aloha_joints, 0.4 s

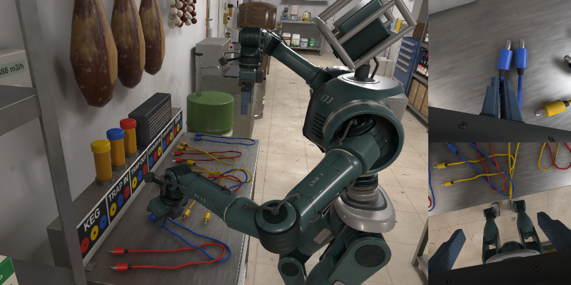R joints 118 19 -85 101 -61 98 -94, 352 -15 320, 0 0 -100, 0 -100 0, 110. L joints 57 49 -65 90 67 -65 4, 559 247 18, 34 -22 -92, -54 -84 0, 5. Torso joints 438. Base. Camera 273 1003 647, 16 -90 -42, -98 -19 3
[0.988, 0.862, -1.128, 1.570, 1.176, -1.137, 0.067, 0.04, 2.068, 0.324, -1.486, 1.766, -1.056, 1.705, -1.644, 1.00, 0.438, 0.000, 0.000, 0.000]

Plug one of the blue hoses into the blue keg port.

[1.024, 0.873, -1.133, 1.480, 1.244, -1.128, -0.034, 0.00, 2.068, 0.324, -1.487, 1.766, -1.057, 1.704, -1.644, 1.00, 0.438, 0.000, 0.000, 0.000]
